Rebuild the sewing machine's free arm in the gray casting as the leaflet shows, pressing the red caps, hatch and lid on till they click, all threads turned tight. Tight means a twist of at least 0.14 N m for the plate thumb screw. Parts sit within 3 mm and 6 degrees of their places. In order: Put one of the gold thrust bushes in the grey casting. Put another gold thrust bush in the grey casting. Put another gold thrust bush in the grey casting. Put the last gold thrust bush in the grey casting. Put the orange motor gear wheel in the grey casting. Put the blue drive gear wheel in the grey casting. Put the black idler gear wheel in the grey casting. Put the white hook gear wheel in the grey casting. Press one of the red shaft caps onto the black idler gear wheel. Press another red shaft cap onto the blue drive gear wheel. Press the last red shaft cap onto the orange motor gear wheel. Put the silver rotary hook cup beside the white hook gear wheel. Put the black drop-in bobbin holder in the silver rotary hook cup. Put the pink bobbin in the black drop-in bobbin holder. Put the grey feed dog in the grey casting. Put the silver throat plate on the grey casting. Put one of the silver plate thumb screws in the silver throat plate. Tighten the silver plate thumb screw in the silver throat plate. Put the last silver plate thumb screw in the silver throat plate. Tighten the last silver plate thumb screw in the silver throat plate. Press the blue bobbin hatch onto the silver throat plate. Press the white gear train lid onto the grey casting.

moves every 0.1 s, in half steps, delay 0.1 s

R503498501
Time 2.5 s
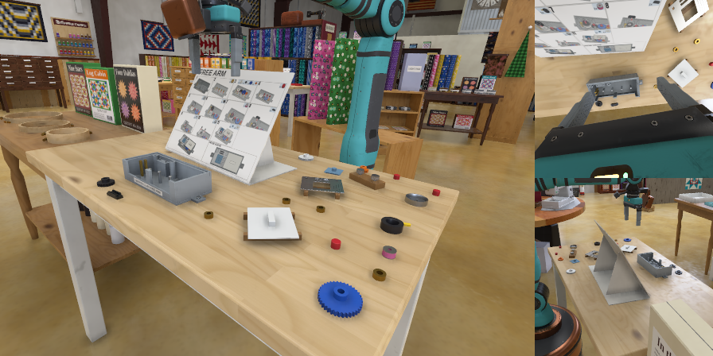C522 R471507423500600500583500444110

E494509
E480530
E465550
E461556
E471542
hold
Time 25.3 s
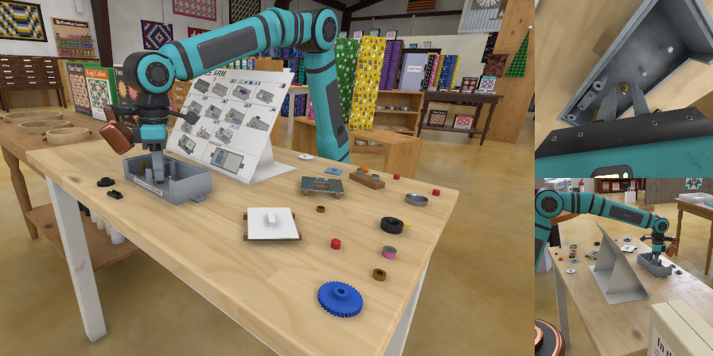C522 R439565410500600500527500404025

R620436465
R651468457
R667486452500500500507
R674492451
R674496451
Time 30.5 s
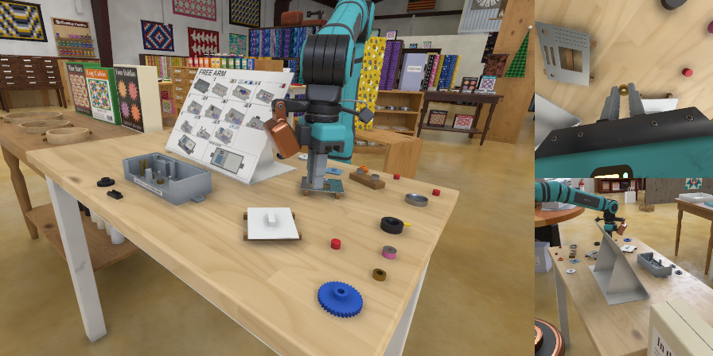C522 R525556385500600500527500404016

R337480541
R332492544
R330496544
R328498543
R328498543
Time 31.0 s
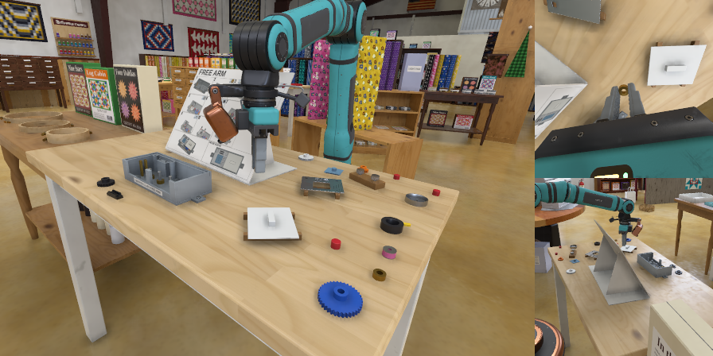C522 R495553393501600500527500404016

R327500545
R328500543
R332504544
R341508541
R370518534
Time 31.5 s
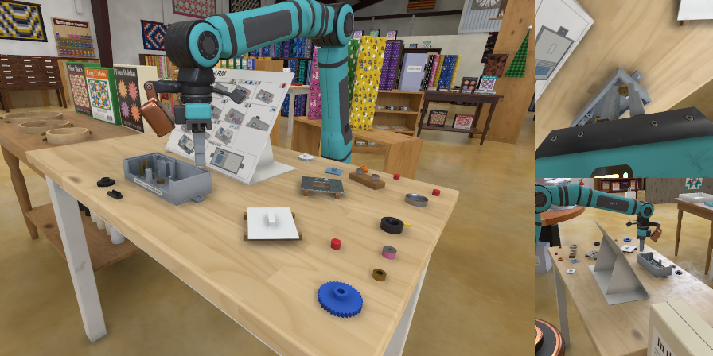C522 R463553400501600500527499404016

R404522525
R444520515
hold
R491504504
hold
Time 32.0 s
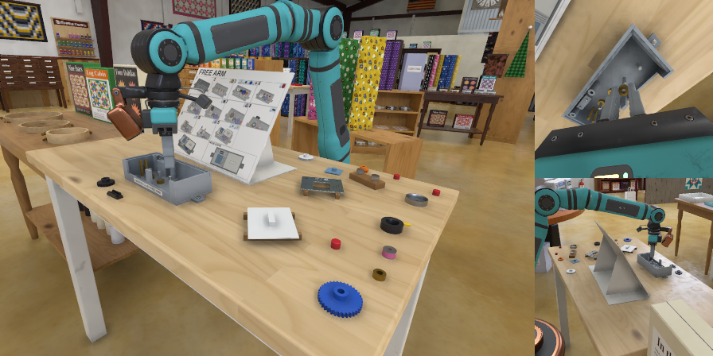C522 R447556404500600500527500404016

hold
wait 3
R504496499
hold
hold
hold
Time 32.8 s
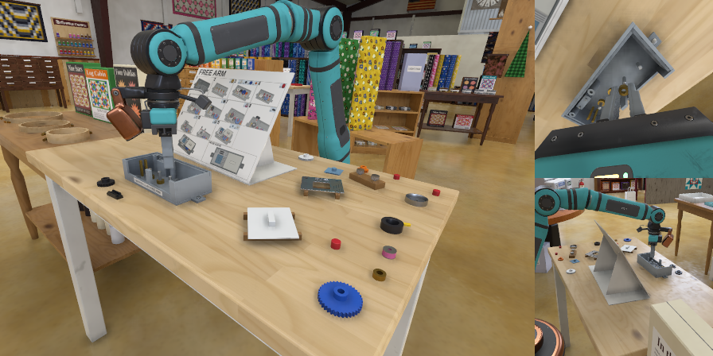C522 R447556404500600500527500404016

hold
R502506499
R502514499
R502524499
R502526499
R502526501
R502524501
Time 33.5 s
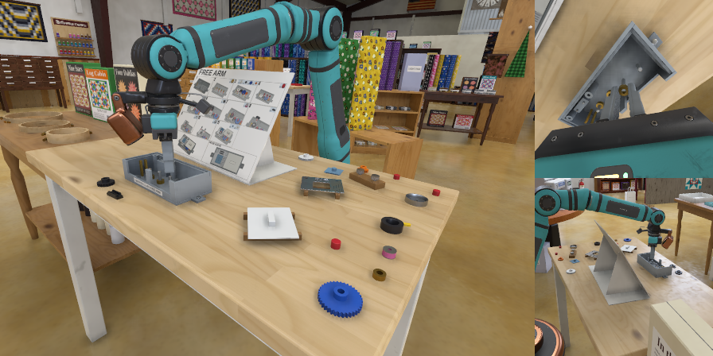C522 R447559404500600500527500404016

R502526501
R502530501
R502536501
R502536501
R504528501
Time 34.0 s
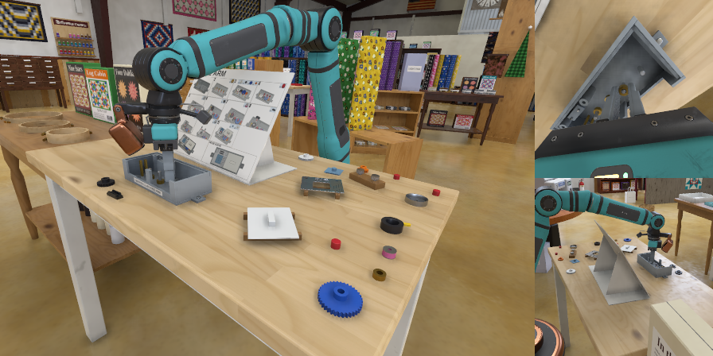C522 R447565404500600500527500404016

R502520501
hold
hold
hold
hold
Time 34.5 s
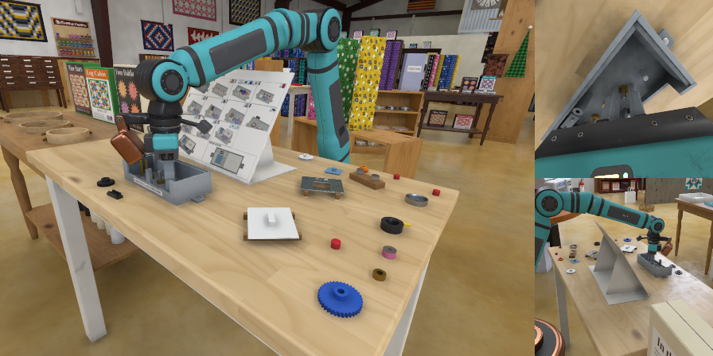C522 R447569404500600500527500404016

R504498501500500500510
R504498501500500500509
hold
R502498501
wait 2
R502478501
R504454499
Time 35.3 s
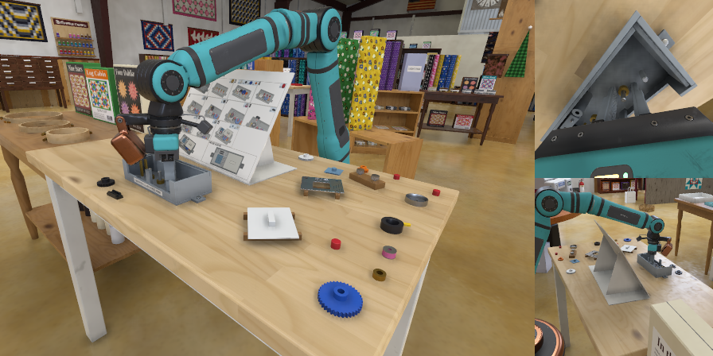C522 R447570404500600500527500404025

R512418493
R528394481
R562406457
R596434431
R622468412
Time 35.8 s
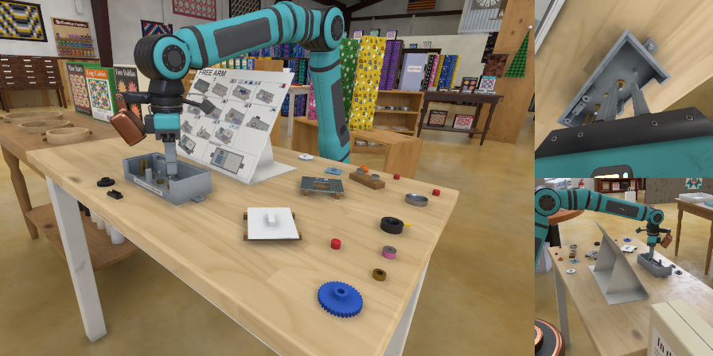C522 R451557401500600500527500404025

R638484402500500500507
R643492399
R645494397
R645496397
R643498397
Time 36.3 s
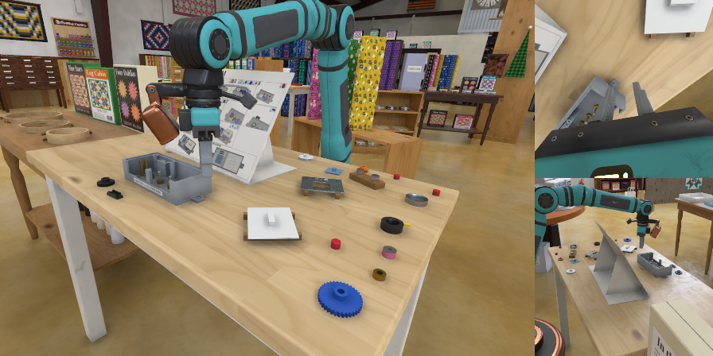C522 R474553384500600500527500404032

R643498397
R643498397
R643498397
R643498397
R645498399
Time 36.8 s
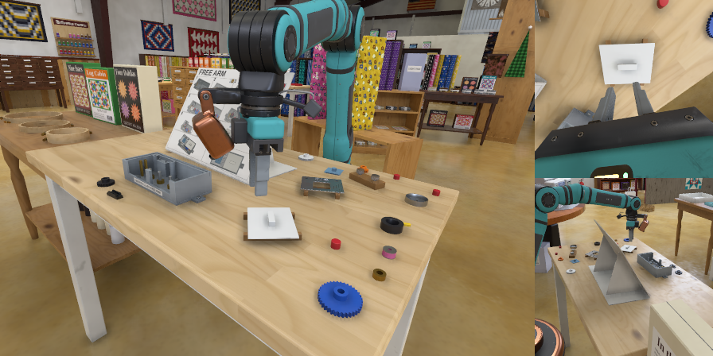C522 R501553364499600500527500404032

R644498399
R643498399
R641500398
R633516404
R621534416
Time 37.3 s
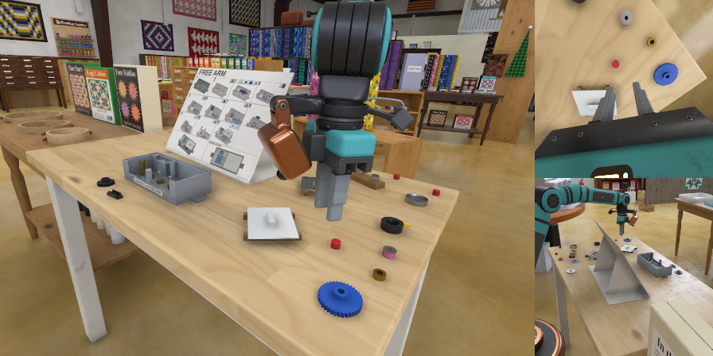C522 R528553345499600500527500404032

R590552440
R556556464
R525544484
hold
hold
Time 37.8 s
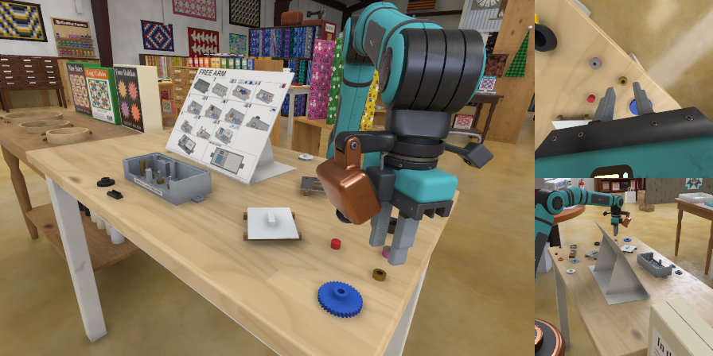C522 R544561333500600500527500404032

hold
hold
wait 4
R497496503
hold
hold
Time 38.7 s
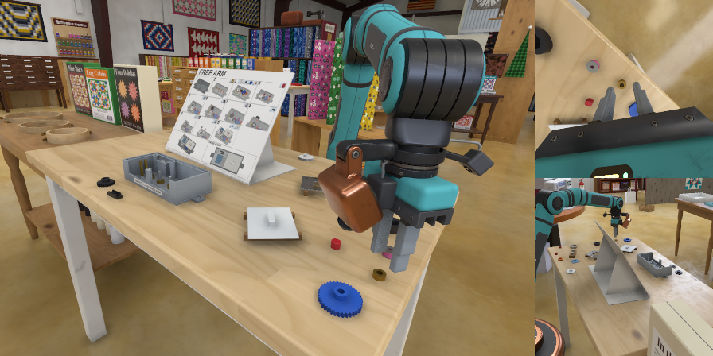C522 R544563333500600500527500404032

R494508507
R491522510
R491534510
R494538507
R499532504
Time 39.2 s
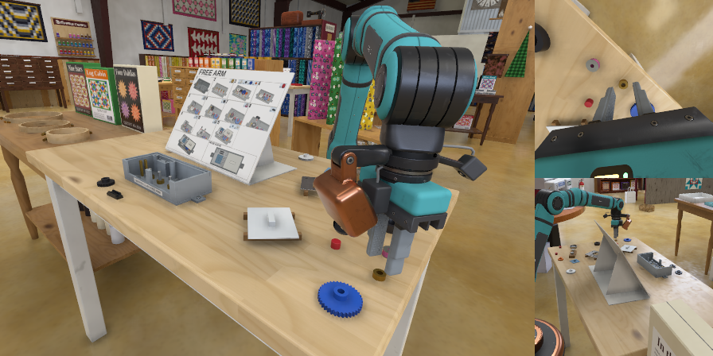C522 R543565334500600500527500404032

R499524502
R499514502
hold
hold
hold
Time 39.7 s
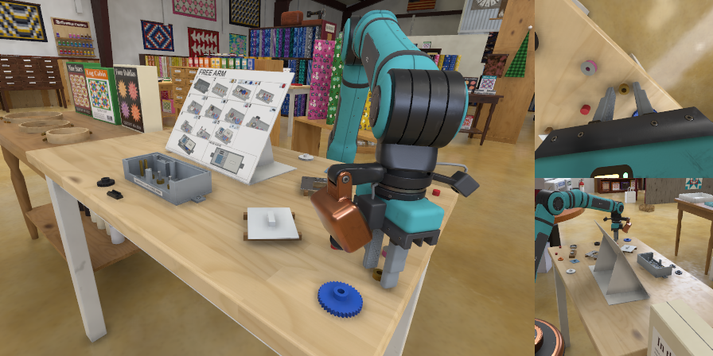C522 R543570334500600500527500404032

R499496502500500500468
hold
hold
hold
hold
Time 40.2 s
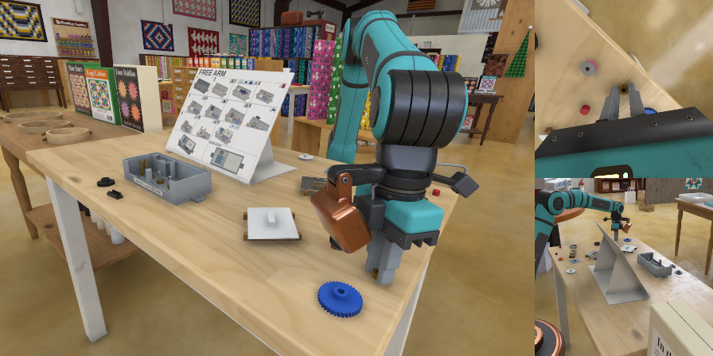C522 R543570334500600500527500404017

hold
R501474504
R496448505
R481410517500504500500
R458388532500506500500
R421400559500510500500
R389430582500514500500
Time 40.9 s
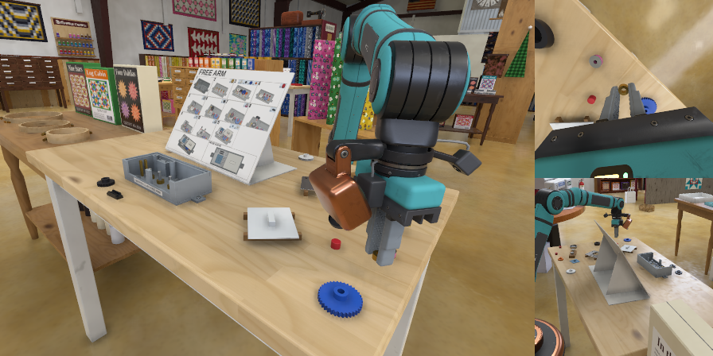C522 R541561335500600500526500403017

R365466600500516500500
R351484609500516500500
R347492613500518500500
R346494613500518500500
R347498614500518500500
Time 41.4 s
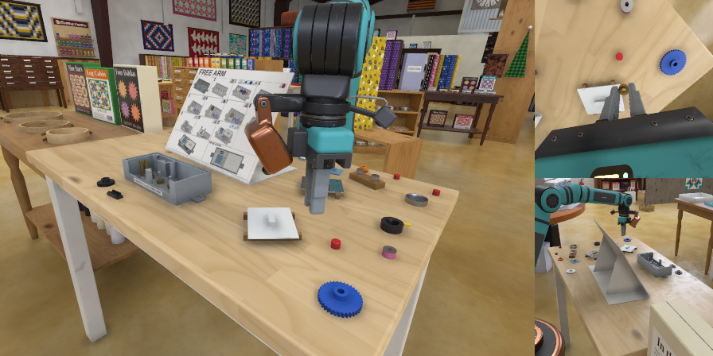C522 R518552352501600500517500401017

R347498614500518502500
R346498615502518502500
R347498614502518502500
R346498613502518502500
R347500613500518502500
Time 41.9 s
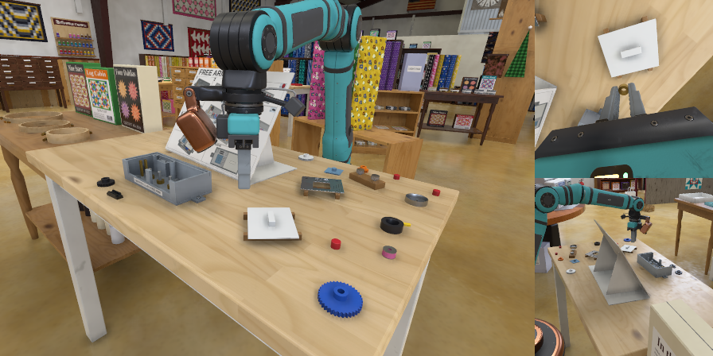C522 R489552373501600500505500400017

R347502612500516502500
R356504606500514502500
R380512589
R411518566502508502500
R446518541
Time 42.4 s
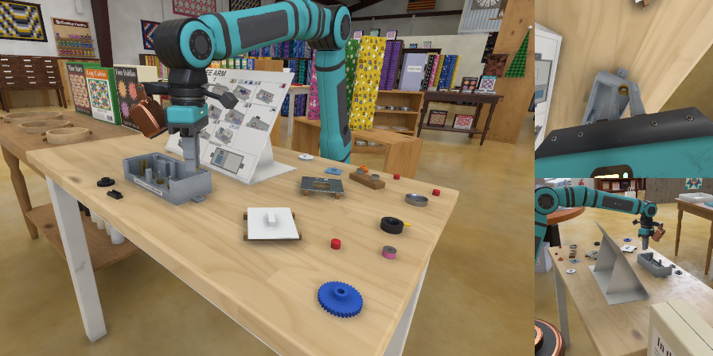C522 R460554394501600499494499400017

hold
hold
R498498504500500500500
R500498502
hold
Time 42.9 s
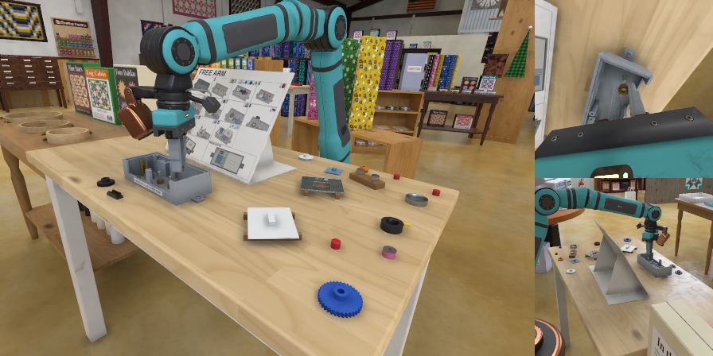C522 R455556398500600500493500400017

hold
R502506500
R504516500
R504526500
R502530500
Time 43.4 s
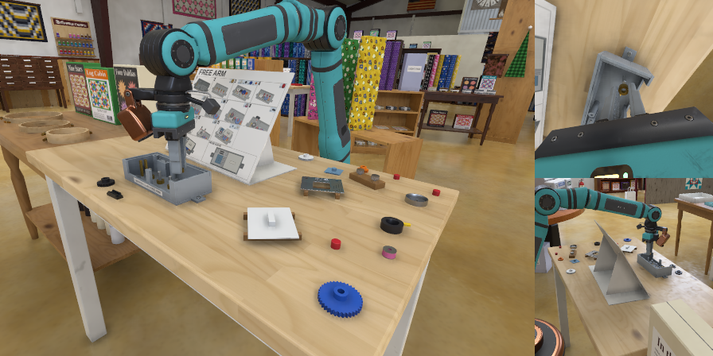C522 R455557397500600500493500400017

R502528500
R502526500
R502526502
R502530502
R500534502
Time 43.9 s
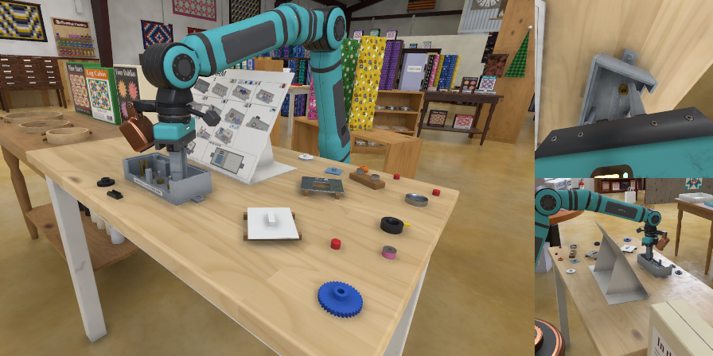C522 R455563397501600500493500400017

R500534502
R502528502
R502520500
hold
hold
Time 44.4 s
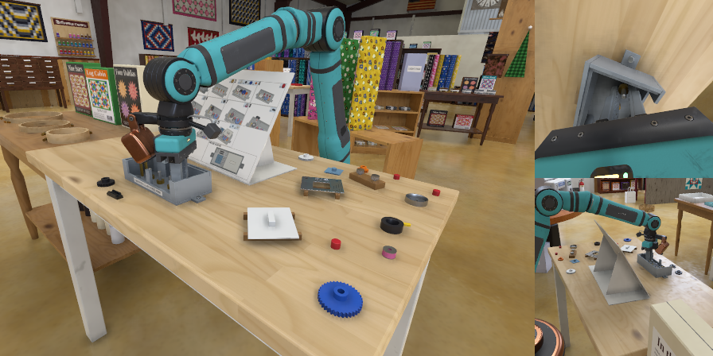C522 R455569397500600500493500400017

hold
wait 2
R500500502500500500510
R500500502500500500508
hold
hold
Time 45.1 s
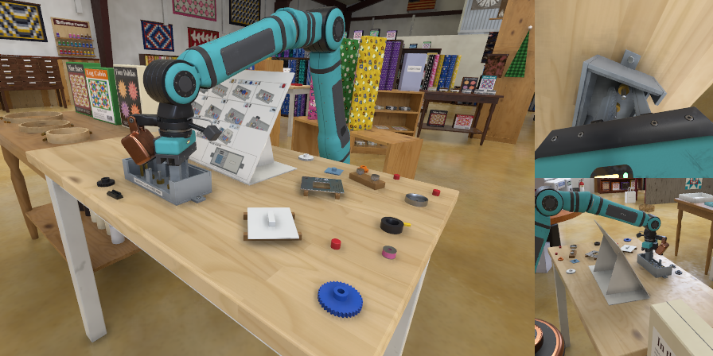C522 R455570397500600500493500400025

R502496502
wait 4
R504498500
hold
hold
R502476500
R504450502
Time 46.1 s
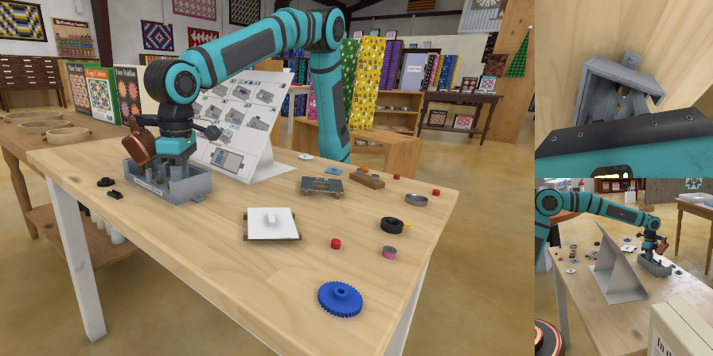C522 R455570397500600500493500400025

R518414505
R541392509
R583396516
R624416521
R654440526500498500500
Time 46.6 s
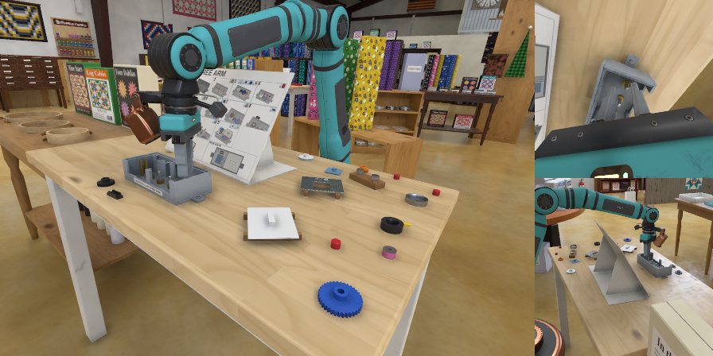C522 R462554398500600500493500400025

R671456531500494500507
R675466537500476500500
R677470542500456500500
R676472550500434498500
R675474558500420498500
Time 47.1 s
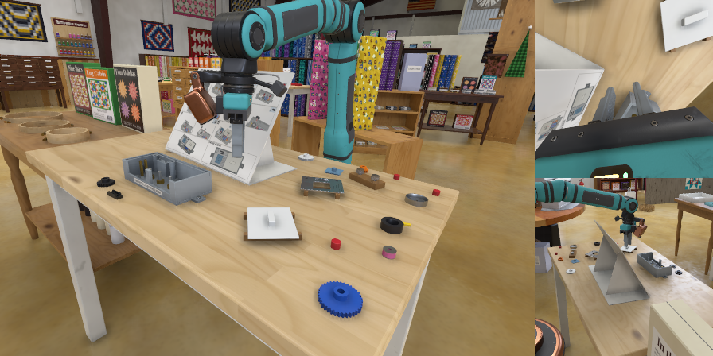C522 R490547404499600500501500400032

R670476567500408498500
R668478575500400498500
R665478582501394498500
R662480589499392497500
R656480594498394499500
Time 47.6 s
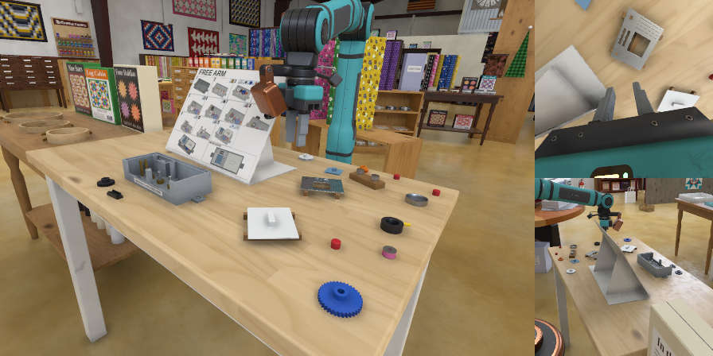C522 R524542417500600500561501421032

R655482600499396499500
R653482601499402498500
R653484603502410499500
R649484602501426497500
R642486599501444497500
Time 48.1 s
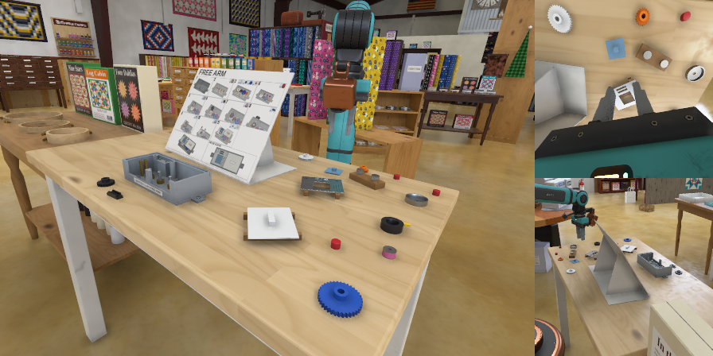C522 R553539435499600500596501473032

R619490587500464498500
R592494568
R557498544
R530498524
hold
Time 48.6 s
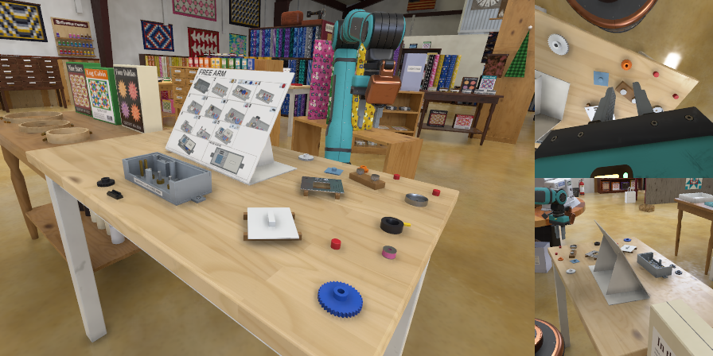C522 R572538448499600499600500493032

hold
hold
hold
R502520502
R502546502
R502586502
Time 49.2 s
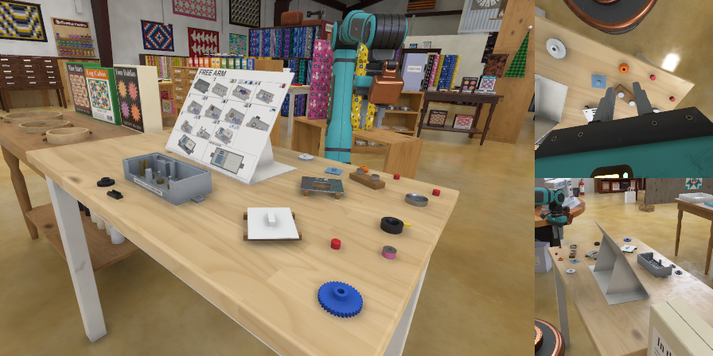C522 R573539449500600500600500493032

R500614500
R500616502
R500600502
R502564504
R502534502
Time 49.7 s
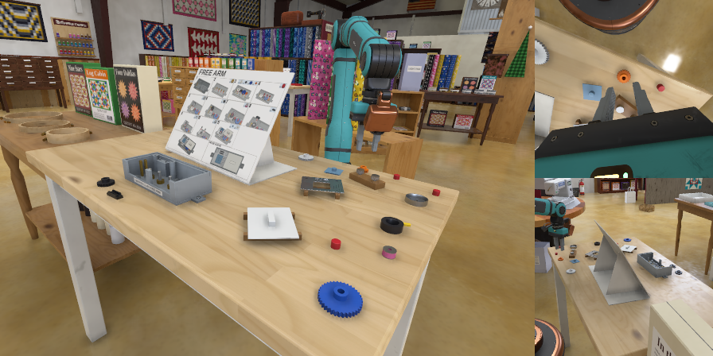C522 R573557449500600500600500493032

hold
hold
R500500502
hold
hold
hold
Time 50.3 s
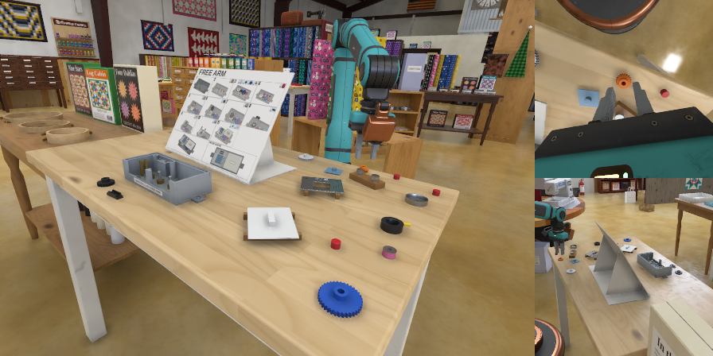C522 R573561449500600500600500493032

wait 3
R500512502
R500524502
R500536502
R500540502
R500534500
R500524502
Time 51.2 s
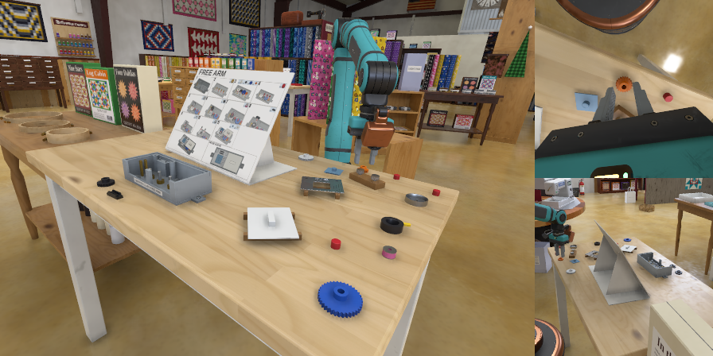C522 R573566449500600500600500493032

R500514502
hold
hold
hold
R502498500500500500468
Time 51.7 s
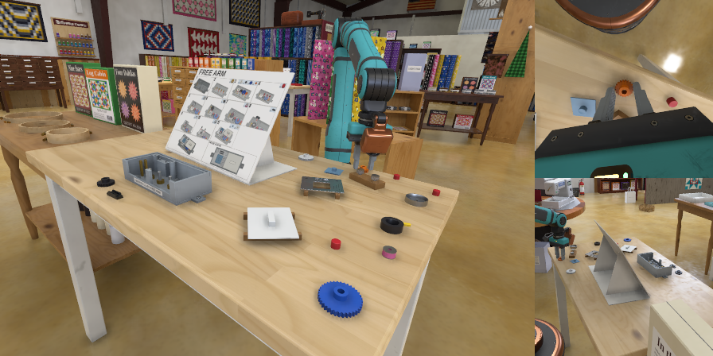C522 R573569449500600500600500493032

hold
hold
R500500502
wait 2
R500480502
R496458498
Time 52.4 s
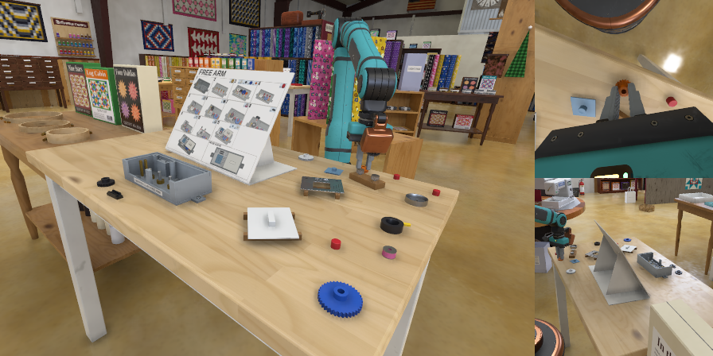C522 R573569449500600500600500493016

R470438474
R440430448
R408436419
R387450402
R374464391
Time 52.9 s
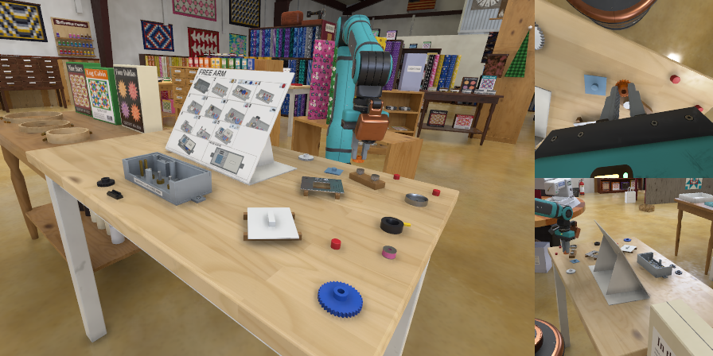C522 R565559441501600500600499493016

R367472388
R363478386500496502500
R361482388500490502500
R360484392500484502500
R355486397500476502500
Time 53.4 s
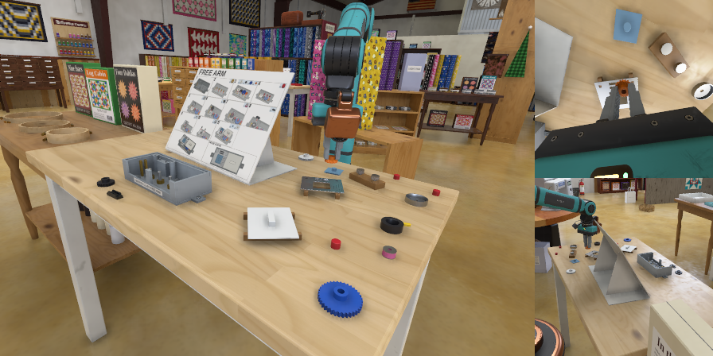C522 R537553418501600500600499496016

R352486404498472502500
R345488414498468502500
R338490429498466502500
R331492448500464502500
R325496464500464502500
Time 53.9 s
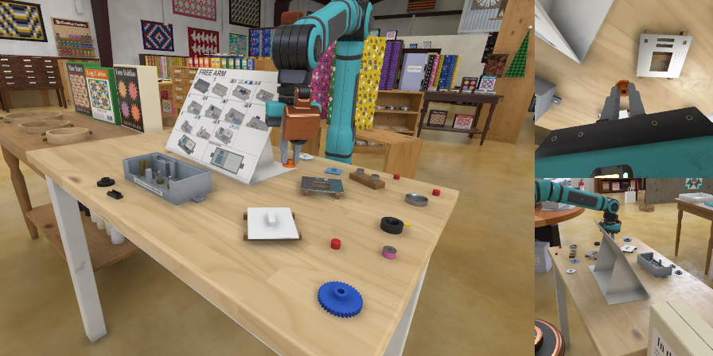C522 R512552403501600500599499514016

R324500476500464502500
R322506483500466502500
R324510487500468502500
R325512490499472502500
R333514492499476502500
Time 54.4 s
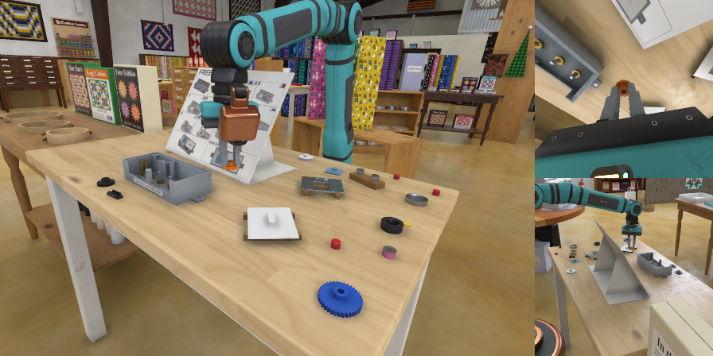C522 R479552398501600500594499535016

R360512494
R392510497
R435504499
hold
hold
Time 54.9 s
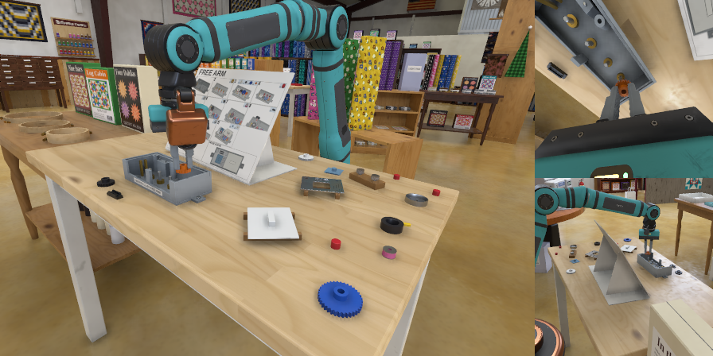C522 R456555397500600500590500543016

hold
R500498500
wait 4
R502496501
hold
hold
R502506501500504500500
R504516502500506500500
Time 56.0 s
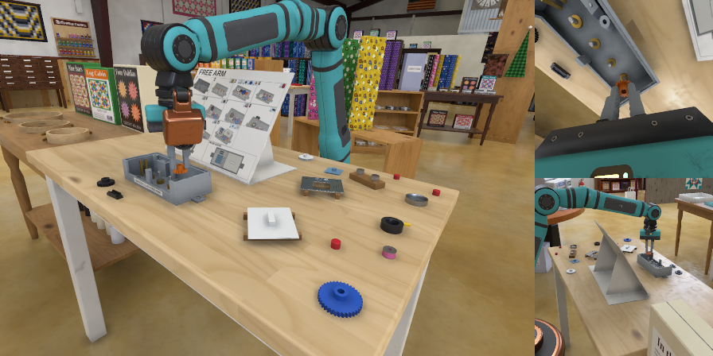C522 R455555397500600500590500543016

R504524502500508500500
R504528502
R502526501
R502524501500500500500
R502522501
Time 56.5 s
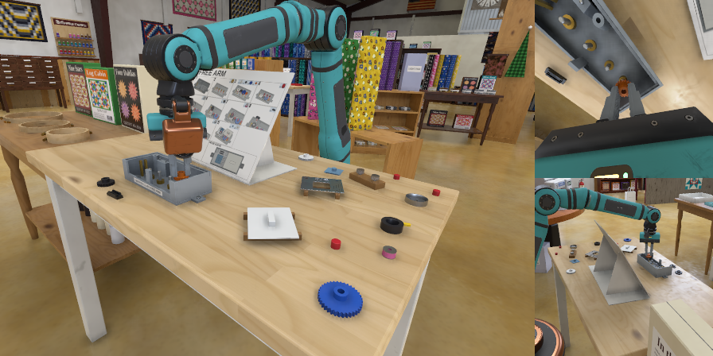C522 R456560397500600500592500540016

R502522501
R502524501
R502526501
R502520501
R502516501
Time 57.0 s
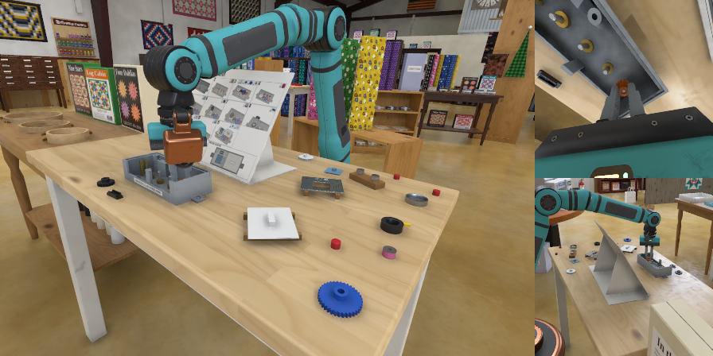C522 R455564397500600500592500540016

hold
hold
hold
R502500501500500500510
R502500501500500500509
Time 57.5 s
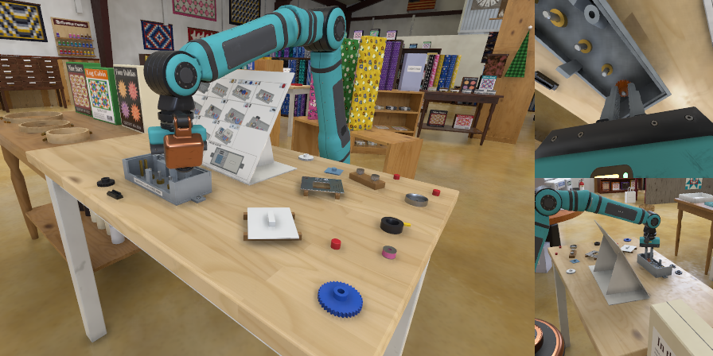C522 R455566397500600500592500540016

R502498501
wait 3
R502482501
R503464499
R510436493
R521420481
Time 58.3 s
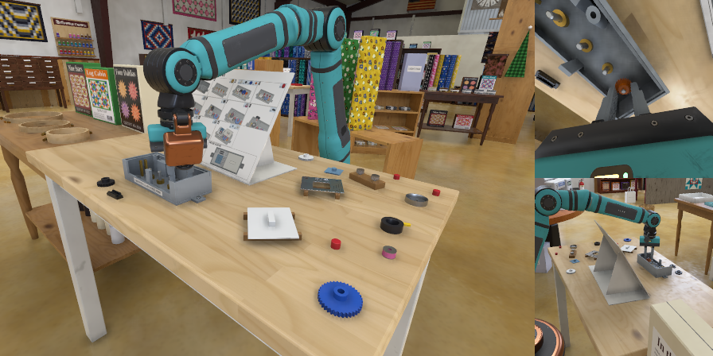C522 R455563397500600500592500540025

R550428450
R580448417500502500500
R604472391
R616488378500502500507
R622494374500502500500
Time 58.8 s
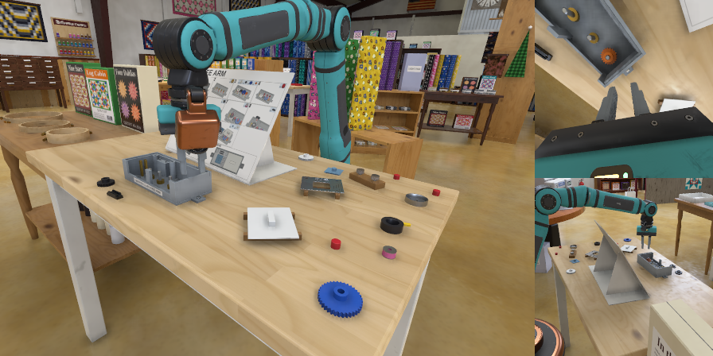C522 R467553385500600500592500539028

R624496373
R626496373498504499500
R625498373
R625496372
R624496371498502499500
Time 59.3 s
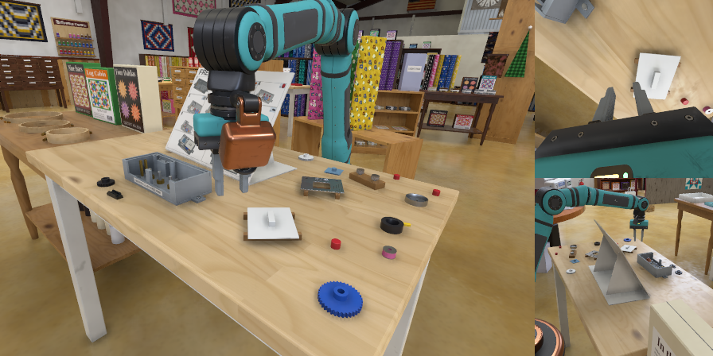C522 R490553361500600500593500538032

R624496371
R623498373500504500500
R622498372
R619502375
R607514389499502497500
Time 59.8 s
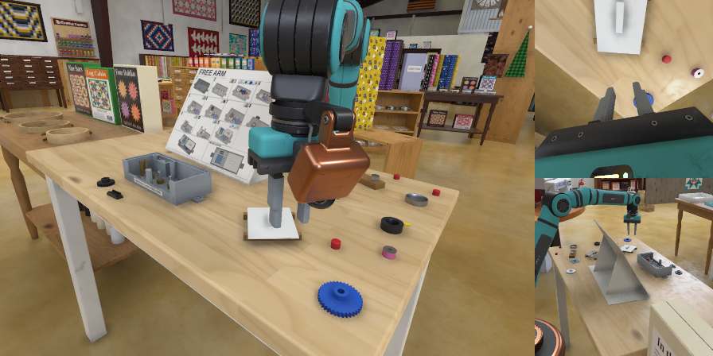C522 R515553334499600501593500536032

R589530408
R562542438
R538546463
R519532484
hold
